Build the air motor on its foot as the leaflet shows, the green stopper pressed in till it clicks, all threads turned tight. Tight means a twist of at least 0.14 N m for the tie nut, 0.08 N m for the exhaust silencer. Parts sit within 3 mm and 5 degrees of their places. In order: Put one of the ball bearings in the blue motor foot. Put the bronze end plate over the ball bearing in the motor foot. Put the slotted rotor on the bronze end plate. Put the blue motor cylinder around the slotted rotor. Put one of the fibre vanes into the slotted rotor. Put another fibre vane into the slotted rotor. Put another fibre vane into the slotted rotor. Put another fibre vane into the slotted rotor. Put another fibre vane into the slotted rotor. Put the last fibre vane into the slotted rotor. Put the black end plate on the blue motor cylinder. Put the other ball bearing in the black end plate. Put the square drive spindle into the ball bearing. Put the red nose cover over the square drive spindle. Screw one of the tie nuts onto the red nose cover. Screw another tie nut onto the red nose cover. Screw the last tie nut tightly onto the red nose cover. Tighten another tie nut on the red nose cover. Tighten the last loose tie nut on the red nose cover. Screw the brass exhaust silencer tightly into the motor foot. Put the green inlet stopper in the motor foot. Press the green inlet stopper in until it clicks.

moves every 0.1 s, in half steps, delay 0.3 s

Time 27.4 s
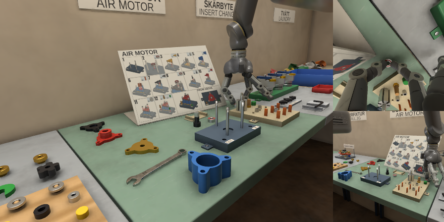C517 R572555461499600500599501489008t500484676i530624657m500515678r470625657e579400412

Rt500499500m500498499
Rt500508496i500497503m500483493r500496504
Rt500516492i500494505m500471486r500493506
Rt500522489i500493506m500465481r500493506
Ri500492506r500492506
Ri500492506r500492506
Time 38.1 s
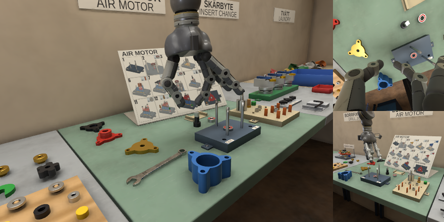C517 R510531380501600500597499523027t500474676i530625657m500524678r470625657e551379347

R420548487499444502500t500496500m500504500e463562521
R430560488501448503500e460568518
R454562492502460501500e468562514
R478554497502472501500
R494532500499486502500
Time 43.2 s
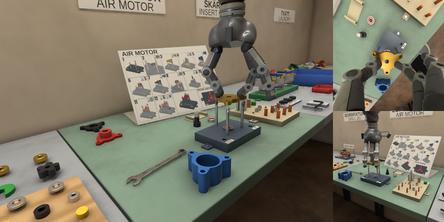C517 R541528383501600500592499461033t500470676i530595676m500526678r470595676e563370346

hold
hold
R500500500
R500504500497498501500
R500506500497496501500
R502506501497498501500
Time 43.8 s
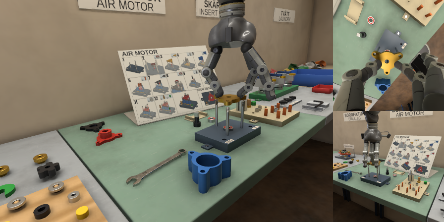C517 R540528383501600500592499461033t500470676i530595676m500526678r470595676e563370346

R501508498
R501508498
R500506500
R502506501
R502504501
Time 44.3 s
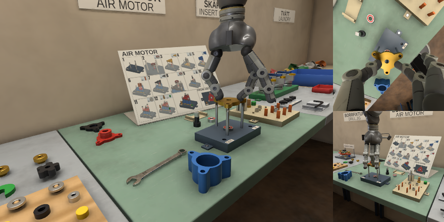C517 R541530383500600498593499463033t500470676i530595676m500526678r470595676e564371349

R500502500
hold
hold
hold
R500514500
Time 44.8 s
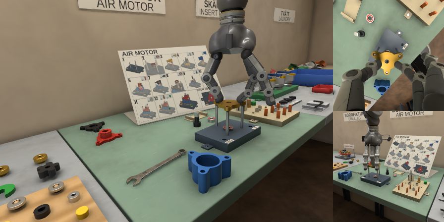C517 R541532383500600498593499463033t500470676i530595676m500526678r470595676e563373350

R500530500
R500536500
R500536500
R500534500
R502534501
R500534500
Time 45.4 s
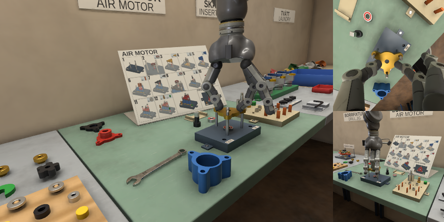C517 R540538383500600498593499462033t500470676i530595676m500526678r470595676e561377353

R500530500
R500522500
R500514500
hold
R502500501
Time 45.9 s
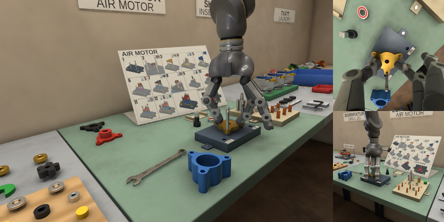C517 R540548383500600498593499462033t500470676i530595676m500526678r470595676e557384358

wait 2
R500500500t500523492i500503499m500467486r500503498
Rt500513496i500514493m500482493r500514492
Rt500501499i500517491m500499498r500524485
Rt500497500i500520487m500505500
Ri500515489m500506500r500514490
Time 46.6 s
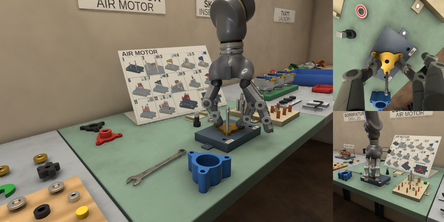C517 R540549383500600498593499463033t500470676i530597675m500526678r470596675e557386359

Rt500496500i500512490r500509493
Rm500502500r500506495
hold
R500486500
R500460500
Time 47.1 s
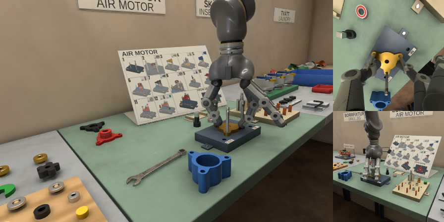C517 R540549383500600498593499462041t500467676i530622659m500531678r470623659e557386359

R506434502t500502500m500496499e530450470
R513418507t500510498i500496503m500485496r500495504e538440463
R534422525499500497500t500501500i500501500m500499500r500501500e545448469
R561438551498498495500t500508499i500498502m500490498r500498502e552466491
R575462575498498495500t500501501i500502499m500502502r500502498e552488514
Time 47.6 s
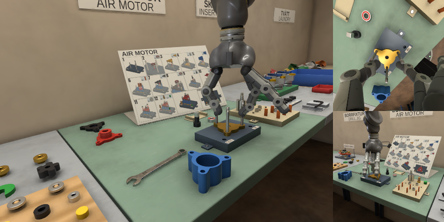C517 R541539384500600499593500462039t500467676i530624657m500529677r470624657e560379355

R576480592498500495500t500504499i500499501m500494499r500499501e543506530
R565494599498500493500t500510497i500494505m500486495r500493505e532524541
R552504605t500501500i500501499m500499500r500501499e523534548
R541512607499500496500t500505499i500498502m500494499r500498501e514546551
R530516608t500498502i500504496m500507504r500505496
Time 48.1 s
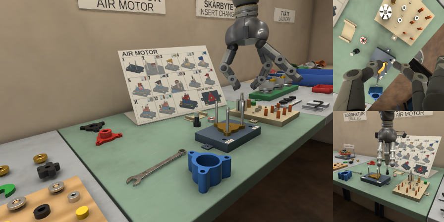C517 R558526402504600497593495463023t500473675i530623658m500520676r470623658e573372354

R518522595t500503500i500500499m500496500r500501499
R507524570503500499500t500511497i500497502m500484494r500497503
R501518540t500499501i500503497m500505501r500502499
R498508516i500503497
Ri500505496
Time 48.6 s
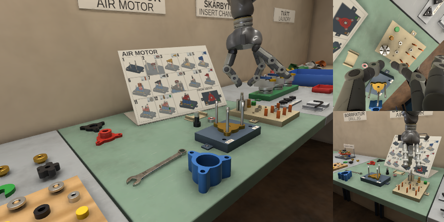C517 R567531429507600496593492463013t500478674i530619662m500515676r470623658e578385368

hold
Ri500505496
Ri500505496
Ri500504496
R498510499
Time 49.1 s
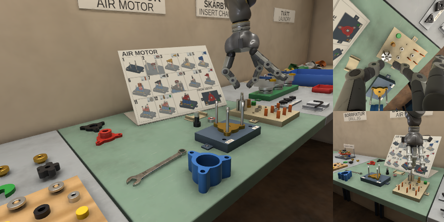C517 R567532433507600497593492463021t500477675i530620661m500521678r470624658e577389371

R498528499i500504496
R498538499
R500536500
R501526498
hold
R500502500
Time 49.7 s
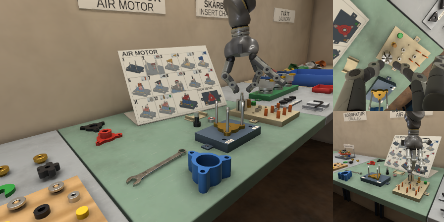C517 R567537433507600497593492464021t500477676i530621660m500521678r470624658e576393373

hold
Rt500504500i500503497m500496500
hold
Rt500504500m500496500
Rt500504500m500496500
Rt500504500m500496500
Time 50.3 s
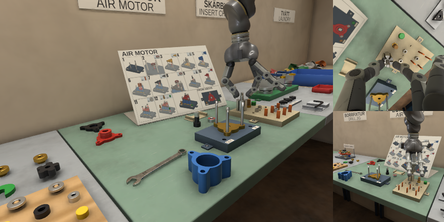C517 R567541433507600497593492463018t500478676i530621660m500520678r470624658e576395374

Rt500504500m500496500
Rt500499500m500496500
Rm500496500
Rt500503499m500497499
Rt500511496i500501499m500487494r500498502
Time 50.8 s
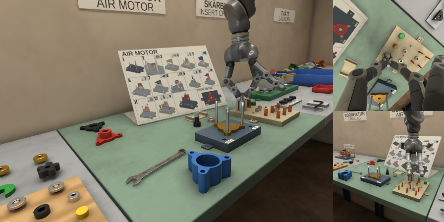C517 R567541433507600497593493463008t500482676i530621661m500514678r470624658e576395374

Rt500518493i500497502m500478489r500494505
Rt500519492i500494505m500475487r500490508
Ri500494505m500474487
Rt500518492i500495503r500492506
Ri500496503r500492505
Ri500496503r500492505
Ri500495503r500492505
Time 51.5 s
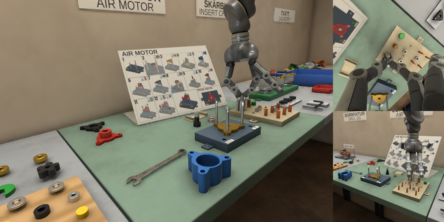C517 R567541433507600497593493463003t500485675i530613667m500512677r470615665e576395374

R500492500i500498501r500492505
R500480500
R499468497i500498501m500474486
R496464492
R487456476i500496502e502464477
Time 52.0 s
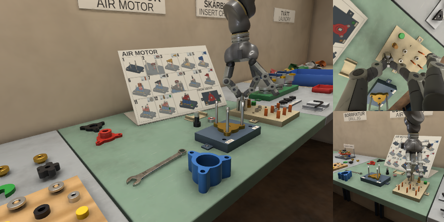C517 R567541433507600497593492463003t500485675i530606671m500512677r470603673e576395374

R473448455i500496502e496450463
R462442434
R454442418i500496502
R451448411
R448456406
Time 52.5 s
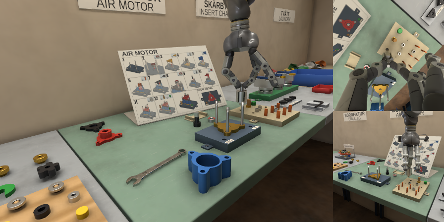C517 R564530428507600498593493463003t500485675i530602673m500512677r470600675e576385367

R447466403i500497501
R445480402e481466447
R449508408e476484466
R456542421i500498501e462508487
R467562442e458528506
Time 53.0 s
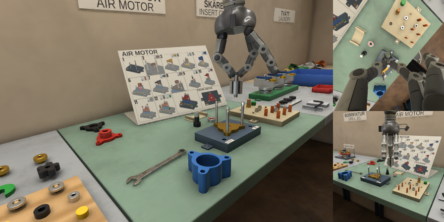C517 R550517403507600498593493463003t500485675i530598675m500512677r470600675e569370349

R483568471e464536524
R495550490e479530524
R501522498e493514513
hold
hold
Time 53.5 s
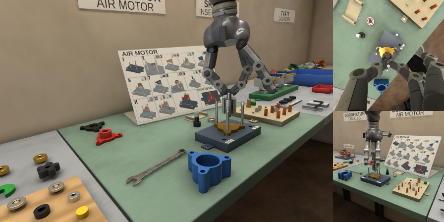C517 R540529384508600498593492463003t500485675i530595676m500512677r470600675e560372347

hold
hold
hold
R500502500
R499506502502500501500
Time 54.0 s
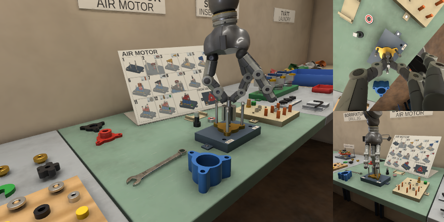C517 R540532384507600497593492463003t500485675i530595676m500512677r470600675e559374348

R499510502
R500510500
R500508500
R500508500
R500508500
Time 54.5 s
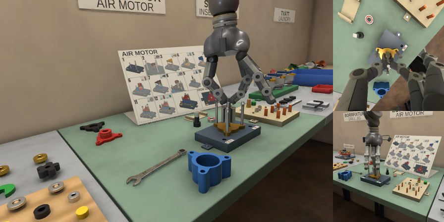C517 R540533384507600498593493463003t500485675i530595676m500512677r470600675e558375349

R500508500
R500508500
R500508500
R500504500
R500498500
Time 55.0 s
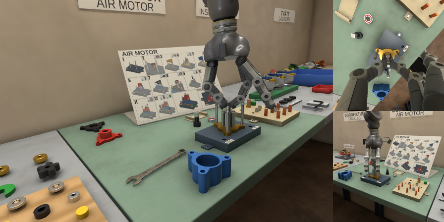C517 R540536384507600498593493463003t500485675i530595676m500512677r470600675e557377350

hold
hold
hold
hold
hold
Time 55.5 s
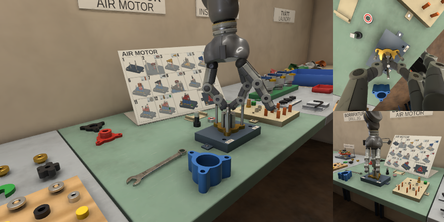C517 R540537384507600498593493463003t500485675i530595676m500512677r470600675e556378351

R500500500t500515494m500477489
Rt500506498m500490496
Rt500499500m500501500
Rt500498500m500502500
Rt500497500m500502500
Rt500497500m500502500
hold
Rt500499500i500505497m500502500r500504497
Rt500499500i500517491m500502500r500514491
R501482498i500520488m500502500r500519487
R498460493t500497500i500516490m500503500r500516489
R482464462499502502500t500495500i500513490m500505500r500511491
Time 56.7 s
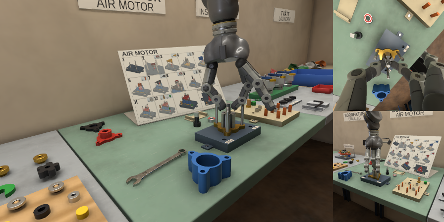C517 R540537384507600498593493463012t500481676i530598675m500516678r470602673e556378351

R462482425501502503500t500497500i500510492m500503500r500506495
R451498404501502503500t500494500m500506500r500504496
R449508397501502504500t500497500m500503500
R451516398500502506500t500492500i500502498m500508500e453498446
R451522398500502506500t500497500m500503500r500501499e445506438
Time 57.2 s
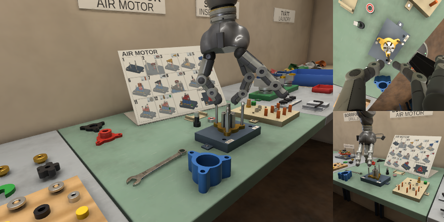C517 R534531373505600499592495462021t500477676i530622659m500521678r470622659e556372343

R451528403501502504500t500493500m500506500e444514442
R456534408501502503500e443522446
R467538431m500504500e450528461
R479540457e463530485
R490526480e480520502
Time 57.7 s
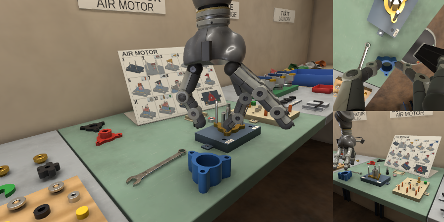C517 R520536346501600500592499460036t500469676i530625657m500529678r470624657e542372327

R498510495499500502500
hold
hold
hold
R498508499
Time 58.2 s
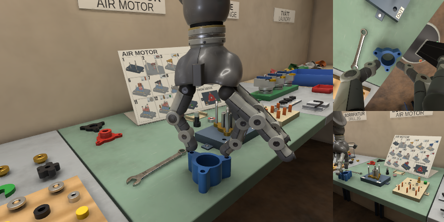C517 R516543337500600500591500460042t500466676i530625657m500532678r470624657e533378322

R499518497500498500500
R498522499
R498520499
R500512500
hold
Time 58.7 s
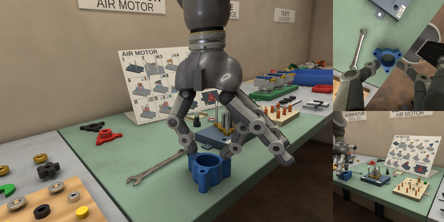C517 R516546337500600500592500460042t500466676i530625657m500532678r470624657e533380323

hold
hold
Rt500503500m500496500
Rt500506500m500494500
Rt500506499i500498502m500490498r500498502
Rt500516496i500493506m500476492r500496504
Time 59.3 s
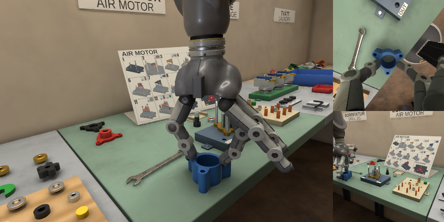C517 R516548337500600500592500461042t500467676i530625657m500532678r470624657e531382325

Rt500523492i500493506m500465485r500493506
Rt500524491i500492506r500492506
Ri500492506r500492506
Ri500492506r500492506
Ri500492505r500492505
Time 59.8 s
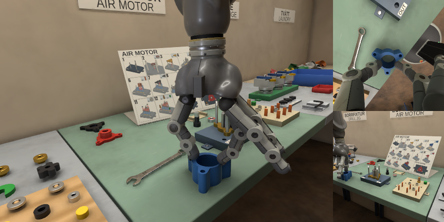C517 R516548337500600500592500461033t500470675i530619662m500527678r470619662e531382325

Ri500492505r500492505
Ri500492505r500492505
R500500500i500492505r500492505
R501486503i500492504r500492504
R503466503i500495502r500493503
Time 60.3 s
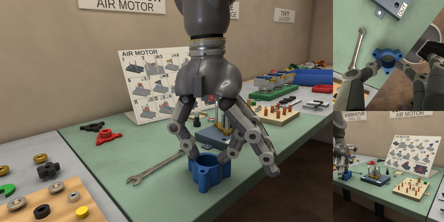C517 R516548337500600500592500461033t500470675i530606670m500527678r470607670e531382324

R508440513i500496501r500495502
R514418526i500497501r500497502
R525414549
R534420567
R542432580
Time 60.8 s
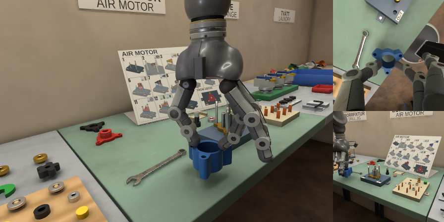C517 R517539339500600500592500461033t500471675i530596675m500527678r470596675e535376322

R547442589500498500500
R549456591e551482535
R549466596
R549478596
R547490589
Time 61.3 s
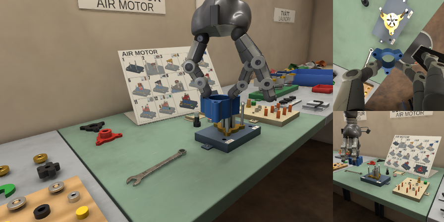C517 R528520359500600499592500461033t500471675i530595676m500527678r470595677e552363322

R536508566
R522520541
R509514518
hold
hold
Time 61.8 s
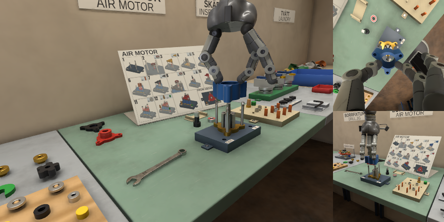C517 R540519382500600499592500461033t500471675i530595676m500527678r470595677e560364334

R500496500
hold
hold
hold
hold
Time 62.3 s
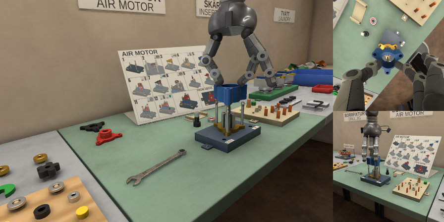C517 R540520383500600500592500461033t500471675i530595676m500527678r470595677e559366337

R500500500500498500500
R500504500497498501500
R500506500
R502506501
R500506500
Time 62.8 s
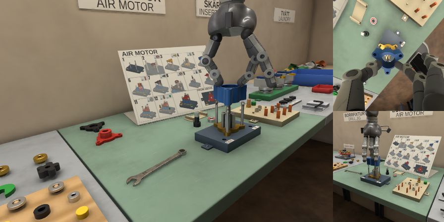C517 R540521383500600499593500462033t500471675i530595676m500527678r470595677e559366337

R500504500
R500504500
R501504498
R501502498
hold
